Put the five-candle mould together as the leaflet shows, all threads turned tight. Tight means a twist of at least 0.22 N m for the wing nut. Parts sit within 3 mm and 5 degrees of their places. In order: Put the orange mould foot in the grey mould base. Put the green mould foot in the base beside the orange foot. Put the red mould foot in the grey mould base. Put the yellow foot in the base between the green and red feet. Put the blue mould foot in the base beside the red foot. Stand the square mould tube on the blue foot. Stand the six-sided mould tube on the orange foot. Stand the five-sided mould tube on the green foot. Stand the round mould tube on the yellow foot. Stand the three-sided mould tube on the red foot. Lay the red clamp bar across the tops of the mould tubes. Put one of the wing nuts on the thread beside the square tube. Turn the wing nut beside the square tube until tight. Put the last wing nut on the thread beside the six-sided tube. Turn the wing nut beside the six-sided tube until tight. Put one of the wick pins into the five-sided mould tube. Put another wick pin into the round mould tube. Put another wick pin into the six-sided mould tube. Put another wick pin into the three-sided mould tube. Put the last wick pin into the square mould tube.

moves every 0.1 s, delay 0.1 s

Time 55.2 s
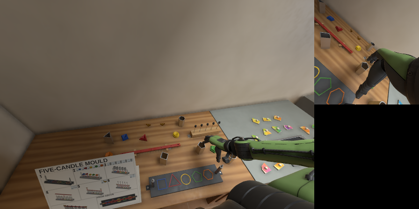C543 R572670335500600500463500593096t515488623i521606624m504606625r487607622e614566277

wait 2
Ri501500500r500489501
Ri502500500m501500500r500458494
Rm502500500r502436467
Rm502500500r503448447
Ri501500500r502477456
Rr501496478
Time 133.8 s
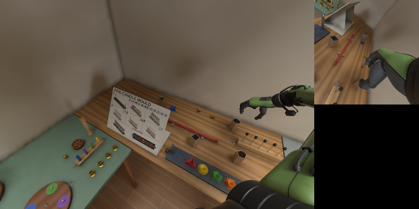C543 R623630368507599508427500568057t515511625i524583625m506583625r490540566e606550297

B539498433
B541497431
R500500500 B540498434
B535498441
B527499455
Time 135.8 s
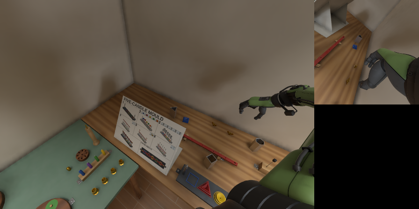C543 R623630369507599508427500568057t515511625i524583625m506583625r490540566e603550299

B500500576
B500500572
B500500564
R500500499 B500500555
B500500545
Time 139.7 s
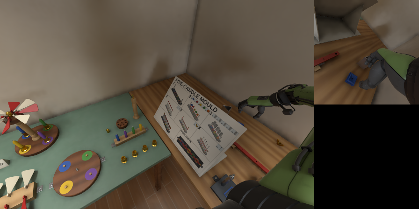C543 R622630370508599508426500568057t515511625i524583625m506583625r490540566e605551297

R500524501e500523500
R501524501e500523500
R501524501e500523500
R500525501e500523500
R500524501e500523500
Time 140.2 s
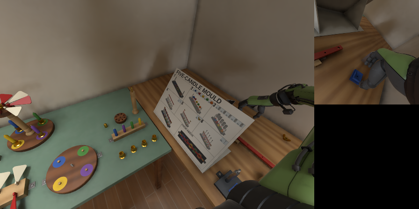C543 R622630370508599508426500568057t515511625i524583625m506583625r490540566e605551297

R500523500e500523500
R501520500e499523501
R501516501e499520501
R500510501e499512501
R499505500
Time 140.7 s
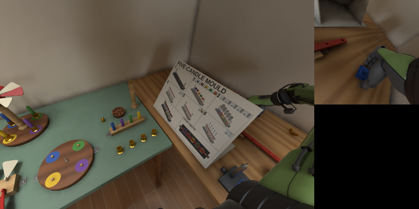C543 R622628370507599508426500567057t515511625i524583625m506583625r490540566e605550297

hold
hold
hold
Rt500502500i500497500m500497500
Rt500505500i500495500m500495500
Ri500495500m500495500
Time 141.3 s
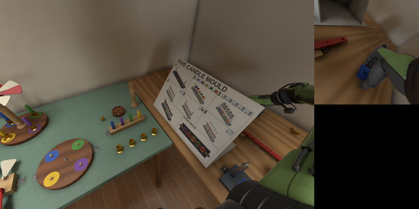C543 R622629370507599508426500567053t515513625i524580625m506580625r490540566e605549297

Rt500504500i500495500m500495500
Rt500504500i500495500m500495500
Rt500504500i500495500m500495500
Rt500504500i500495500m500495500
Rt500499500i500495500m500495500
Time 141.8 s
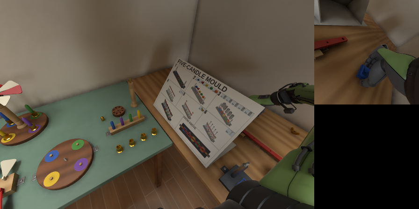C543 R622629370507599508426500567041t515518625i524574625m506574626r490540566e605549297

Rt500504499i499498499m500498499
Rt500511498i499497499m500497498r500500498
Rt501518497i499496499m500496498r500500497
Rt501516497i500494499m500494498
Ri500492499m500493499r500500497
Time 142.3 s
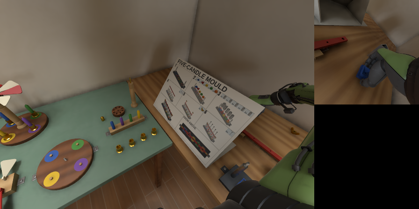C543 R622629370507599508426500567039t515519624i524573625m506573625r490541563e605549297

Rm500492498r500500497
Ri499492499
Rr500500497
R500497500
R500492500e500492501
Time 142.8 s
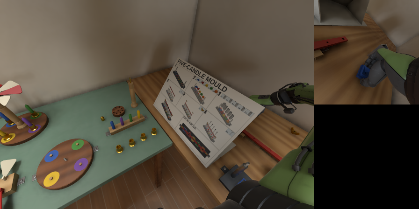C543 R622628370507599508426500567038t515519624i524573626m507573625r490541559e605549297

R500485500r500501498e500484500
R499478500e500478500
R499474499e499476501
R499471500r500501499e499475501
R500472500e499476501
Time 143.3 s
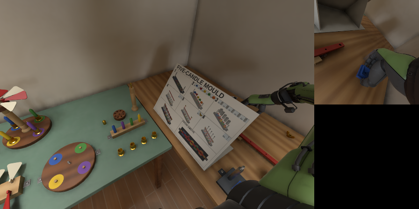C543 R622627370507599508426500567038t515519624i524572626m507573625r490542557e605549297

R499474499e499476501
R499476499e500477500
R499476499e500477500
R499476499e500477500
R500476499e500477500
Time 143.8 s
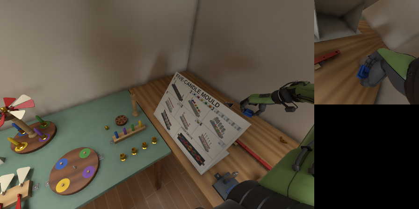C543 R622627370506600508426500567038t515519624i524572626m507573625r490542556e605549297

R499475499e500477501
R499475499e500477501
R499476499e500476500
R499478499e500477500
R499482499e501478499
